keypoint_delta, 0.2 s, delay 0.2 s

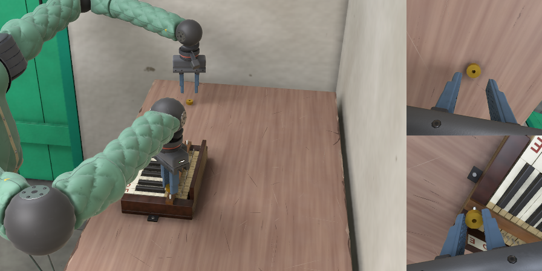R -79 928 1241, 1 100 0, -59 1 81, 24. L -43 965 1851, -1 100 0, -100 -1 -3, 37. Base. Camera 1024, 0 53 85, 100 -1 0

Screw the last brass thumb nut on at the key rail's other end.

R499508500496499506505499493 L500509499502500501502499501 B500500500
